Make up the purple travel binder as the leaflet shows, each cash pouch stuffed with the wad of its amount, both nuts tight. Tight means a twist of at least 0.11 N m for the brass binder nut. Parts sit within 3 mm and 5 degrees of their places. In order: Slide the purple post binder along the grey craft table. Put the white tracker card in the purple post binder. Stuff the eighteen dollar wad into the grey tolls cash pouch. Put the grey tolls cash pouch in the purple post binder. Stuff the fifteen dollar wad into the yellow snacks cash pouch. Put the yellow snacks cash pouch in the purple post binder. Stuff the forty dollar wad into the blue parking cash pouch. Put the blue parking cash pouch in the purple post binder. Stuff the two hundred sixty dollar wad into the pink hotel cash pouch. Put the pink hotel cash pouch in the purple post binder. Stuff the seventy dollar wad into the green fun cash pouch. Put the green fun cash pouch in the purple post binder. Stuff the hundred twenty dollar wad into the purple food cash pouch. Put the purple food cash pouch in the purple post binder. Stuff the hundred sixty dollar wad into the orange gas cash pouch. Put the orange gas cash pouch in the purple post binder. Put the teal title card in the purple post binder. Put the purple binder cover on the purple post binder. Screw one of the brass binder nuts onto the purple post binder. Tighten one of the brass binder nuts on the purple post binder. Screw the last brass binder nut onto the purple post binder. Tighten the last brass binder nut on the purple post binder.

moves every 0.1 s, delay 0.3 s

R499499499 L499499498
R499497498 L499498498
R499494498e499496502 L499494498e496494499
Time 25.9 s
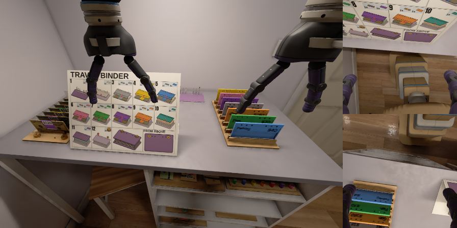C536 R554535310500600500400500496126t500426646i500574647e579474260 L469536322500600500600500504126t500575646i500426647e450481265 E498536

R499489498e499491502 L499489498e493486497
R499485498e499486502 L499484498e493481497
R499481498e498482501 L499481499e495479498
R499477499e496479501 L499477499e496478498
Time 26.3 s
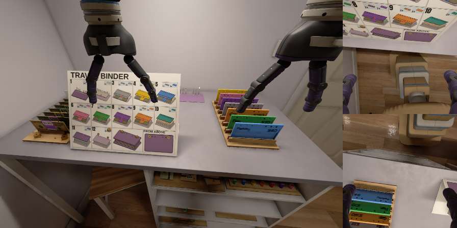C536 R554534310500600500400500496126t500426646i500574647e579474260 L469536321500600500600500504126t500575646i500426647e448480264 E498536

R499473499e492477500 L499473499e498477498
R499472499e491477499 L499472499e499477498
R499474499e495478500 L499475499e499478499
R499476499e497479501 L499476498e499479501
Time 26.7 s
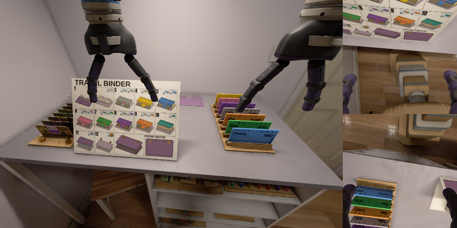C536 R554534311500600500400500496126t500426646i500574647e577473261 L469535322500600499600500504126t500575646i500426647e447479263 E498536

R500477499e498479502 L499477498e500480502
R500477498e498479502 L499477499e501480502
R499476498e498478501 L499476499e502480502
R499476499e498478501 L499476499e502479502
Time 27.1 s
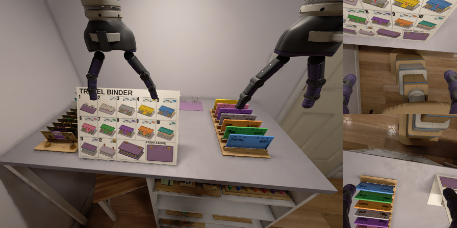C536 R554533312500600500400500496126t500426646i500574647e576473261 L469534323500600500600500504126t500575646i500426647e446479263 E498536

R499476499e498478502 L499476498e502479502
R499476498e498478502 L499476498e502480502
R499475498e498478502 L500475499e502479502
R499476498e498478502 L499476499e502479503
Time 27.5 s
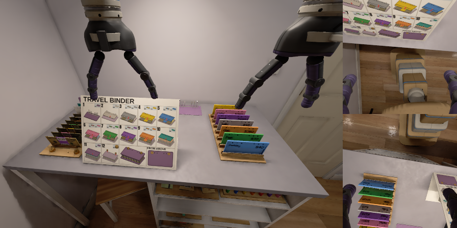C536 R554533312500600500400500496126t500426646i500574647e576473261 L469535324500600500600500504126t500575646i500426647e447479263 E498536

R499477499e499478502 L499477499e502480503
R499475499e497478501 L499475498e502479502
R499475499e497477502 L499475498e502479502
R499476498e498478502 L499476498e501479502
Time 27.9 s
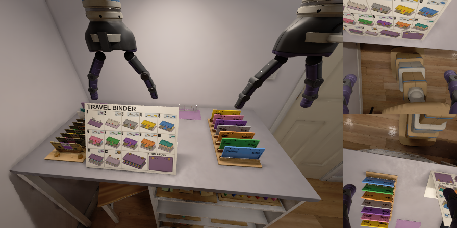C536 R554534313500600500400500496126t500426646i500574647e576473262 L469535324500600500600500504126t500575646i500426647e447480264 E498536

R499475498e498478502 L499475499e501479502
R499475498e498478502 L499475499e501479502
R499476498e498478502 L499475499e501479502
R499475498e498478502 L499475498e501478502
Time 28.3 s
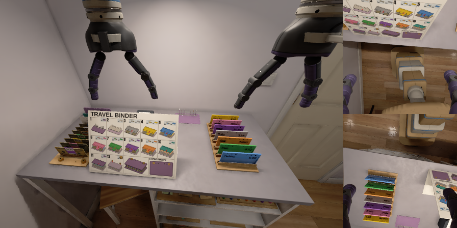C536 R554533313500600500400500496126t500426646i500574647e576473262 L469535324500600500600500504126t500575646i500426647e448480264 E498536

R499477499e499478502 L499477498e501479502
R499479499e503479503 L499479498e500479503
R499484498e506483505 L499485498e499482504
R500489498e503489504 L499489499e499488503
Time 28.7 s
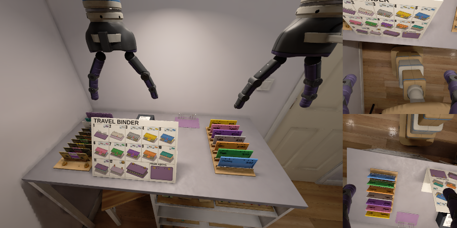C536 R554534313500600500400500496126t500426646i500574647e576473262 L469535324500600500600500504126t500575646i500426647e448480264 E498536

R499493498e499494502 L499493499e500495502
R499497498 Le501501502
hold
hold
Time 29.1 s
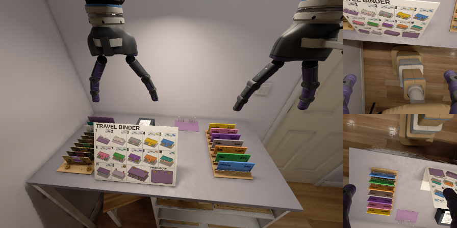C536 R554535313500600500400500496126t500426646i500574647e578474263 L469537325500600500600500504126t500575646i500426647e447480265 E498536

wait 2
L499499498 B500500502
B501500507
B503501515
B505501522
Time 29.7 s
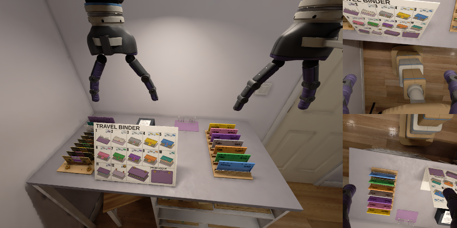C536 R554535313500600500400500496126t500426646i500574647e577474263 L469536324500600500600500504126t500575646i500426647e447480265 E498536

B506502529
B507502537
B509502545
B510503551
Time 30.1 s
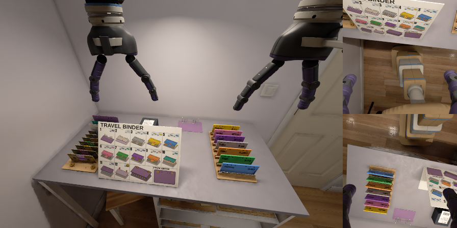C536 R553535313500600500400500496126t500426646i500574647e576474264 L469536325500600500600500504126t500575646i500426647e446480265 E498536

B511504557
B512504563
B514504568
B514504572
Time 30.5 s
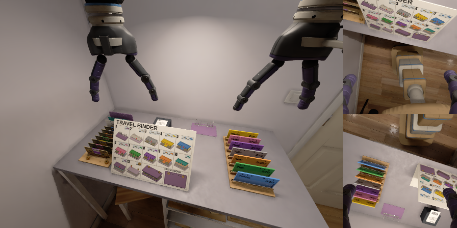C536 R554535313500600500400500496126t500426646i500574647e576474265 L469536324500600500600500504126t500575646i500426647e446480264 E498536

B515505578
B516505580
B517505583
B517505586
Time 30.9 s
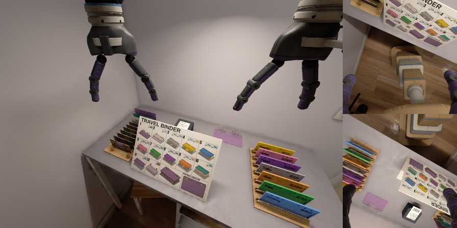C536 R554535313500600500400500496126t500426646i500574647e576474266 L469536324500600500600500504126t500575646i500426647e446480264 E498536

B516505585
B516506586
B517506588
B517505585
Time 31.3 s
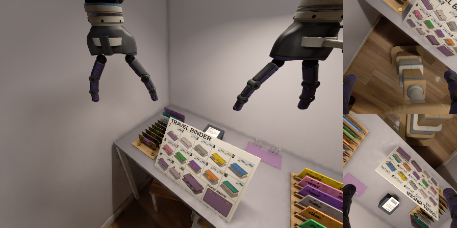C536 R553535313500600500400500496126t500426646i500574647e576474266 L469536324500600500600500504126t500575646i500426647e446480264 E498536

B517505584
B516505583
B515505581
B515505578
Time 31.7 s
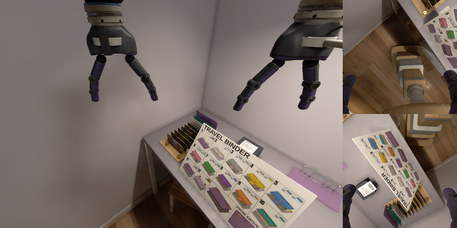C536 R554535313500600500400500496126t500426646i500574647e576474266 L469536324500600500600500504126t500575646i500426647e446480264 E498536

B515505574
B514504569
B512504564
B511503558
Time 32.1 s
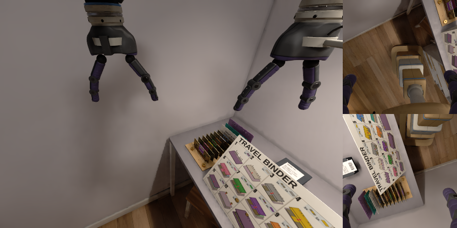C536 R554535313500600500400500496126t500426646i500574647e576474265 L469536324500600500600500504126t500575646i500426647e446480264 E498536

B510503551
B509503545
B508502538
B506501531
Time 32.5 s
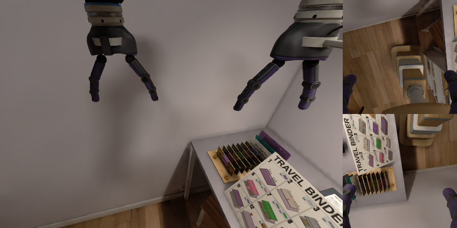C536 R554535313500600500400500496126t500426646i500574647e577474264 L469536324500600500600500504126t500575646i500426647e446480264 E498536

B504501523
B503501516
B502501508
hold
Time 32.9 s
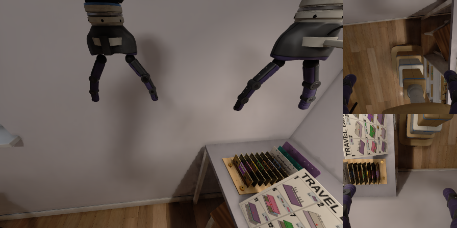C536 R554535313500600500400500496126t500426646i500574647e577474263 L469536324500600500600500504126t500575646i500426647e447480264 E498536

hold
hold
E497500
E479502
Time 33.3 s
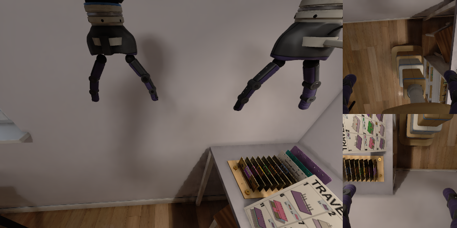C536 R554535313500600500400500496126t500426646i500574647e578474262 L469536324500600500600500504126t500575646i500426647e447480265 E498536

E448505
E414508
E390510
E383510
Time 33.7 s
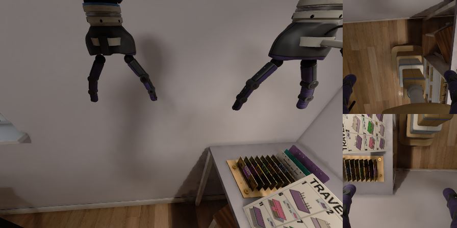C536 R550535315500600500400500492126t500426646i500574647e576474266 L465536323500600500600500508126t500575646i500426647e446480263 E496536

E397509
E428506
hold
hold
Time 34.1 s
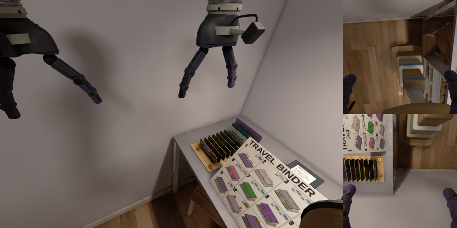C538 R510534329500600500413500451126t500426646i500574647e554473295 L429535301500600500587500549126t500575646i500426647e437479238 E471538

hold
hold
hold
hold
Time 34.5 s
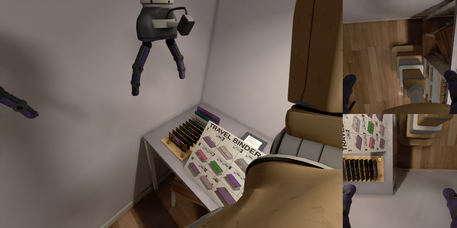C539 R491534330500600500424500435126t500426646i500574647e541473305 L417535287500600500576500565126t500575646i500426647e437479226 E460539

hold
L500500498
L500505500500500499500
L500514503499500498500
L500523506498500497500
L502533509497500496500e485513513
L505542511497499495500e481516515
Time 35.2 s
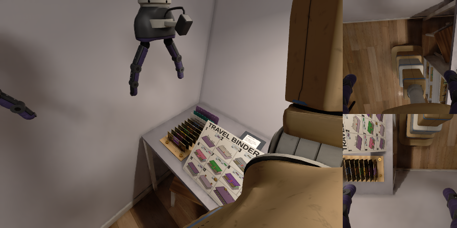C539 R491534330500600500424500435126t500426646i500574647e540473305 L417537287501600499576500565126t500575646i500426647e435480227 E460539

L509550512498499493500e477520517
L515557513498498490500e473525519
L524565514499497487500e470531520
L535569513500495485500e469537520
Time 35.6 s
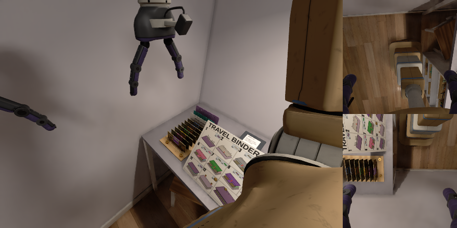C539 R491534330500600500424500435126t500426646i500574647e541473305 L419552292507600495576498565126t500575646i500426647e428486233 E460539

L546569511500492481500e468544519
L556564509500489478500e468549516
L567559506500485474500e469555514
L576549504498481470500e471560510
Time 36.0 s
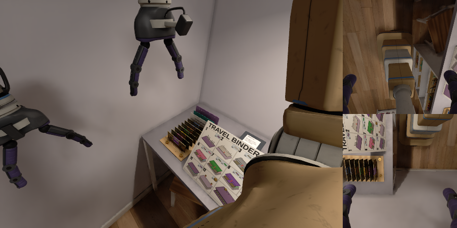C539 R491534330500600500424500435126t500426646i500574647e541473305 L431580298526596492571486569126t500575646i500426647e417501242 E460539

L580535503496476466500e473565505
L578520503493473464500e477568500
L575506504489470461500e481572494
L565492508484467459500e486574489
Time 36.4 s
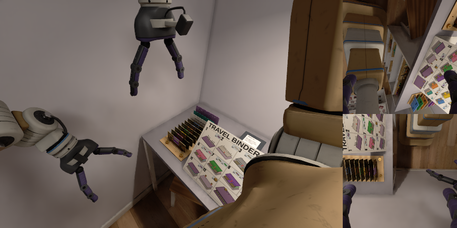C539 R491534330500600500424500435126t500426646i500574647e541473305 L460603301561579499544467584126t500574646i500426647e406524246 E460539

L550482511480465457500e491574483
L533476514477465456500e496571478
L516475517474465455500e501568474
L498479518473467455500e505562470
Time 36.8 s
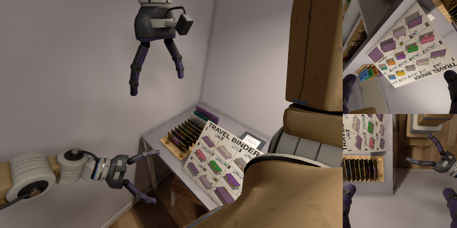C539 R491534330500600500424500435126t500426646i500574647e541473305 L490603305589539522487476596126t500574646i500426647e400553243 E460539

L483486517472468455500e509559467
L471493514472469456500e512553464
L464502510473471458500e514546464
L461510506476474461500e515539466
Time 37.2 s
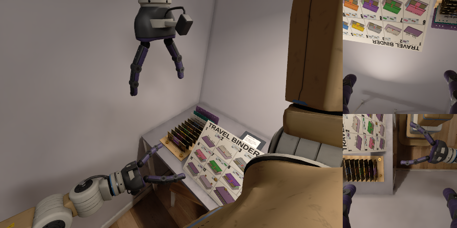C539 R491534330500600500424500435126t500426646i500574647e541473305 L495594314582499558446534577126t500574646i500426647e402578232 E460539

L460517501478477464500e515533468
L461520497481479467500e515527470
L466521494484481472500e514521474
L471521492486484477500
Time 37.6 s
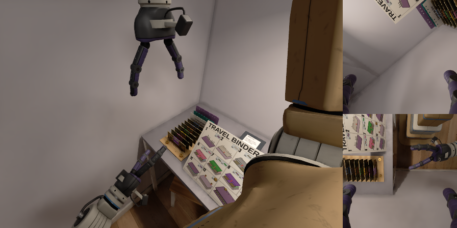C539 R491534330500600500424500435126t500426646i500574647e541473305 L479595319548488587460585533126t500574646i500426647e407594218 E460539

L478517492490488482500
L485512493493491487500
L491507495496494493500
L497502497498497497500
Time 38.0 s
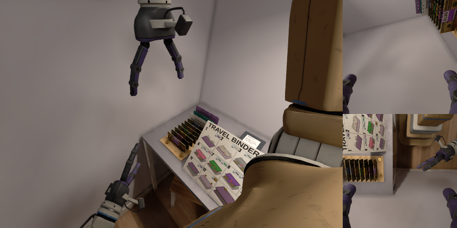C539 R491534330500600500424500435126t500426646i500574647e540473305 L465605317522497597491599506126t500574646i500426647e411601208 E460539

hold
hold
hold
hold
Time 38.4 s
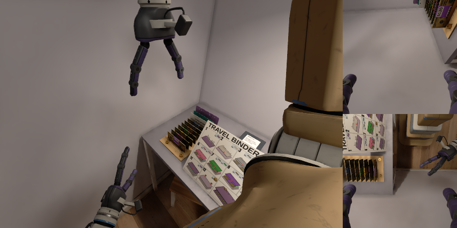C539 R491534330500600500424500435126t500426646i500574647e540473305 L461608316515500599500600500126t500574646i500426647e413603206 E460539

L501498498
L501498497
hold
L500498498
hold
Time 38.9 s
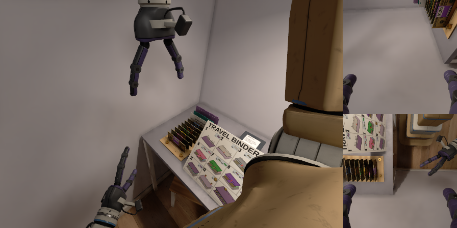C539 R491534330500600500424500435126t500426646i500574647e540473305 L461608315515500599500600500126t500574646i500426647e413603206 E460539

hold
R499500503499499503500t500509500i500491500 Lt500491500i500510500
R497500509497497508500t500512500i500488500e514504513 Lt500488500i500512500
R494502519493495515500t500511500i500489500e527511527 Lt500489500i500511500
R492503528490492522500t500508499i500490499e535522541 Lt500492499i500510499
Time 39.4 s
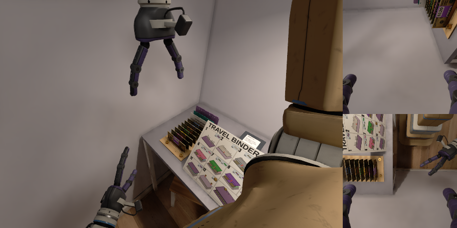C539 R490534331498600499424498435126t500428646i500572647e541473306 L461607315515500599500600500126t500572646i500428647e413603206 E460539

R492506536489491528500t500506500i500489500e541535551 Lt500494500i500511500
R492508540490491532500t500505500i500489500e543547553 Lt500495500i500511500
R494511541491491533500t500506500i500488500e541556550 Lt500494500i500512500
R497514541493492534500t500507500i500489500 Lt500493500i500512500
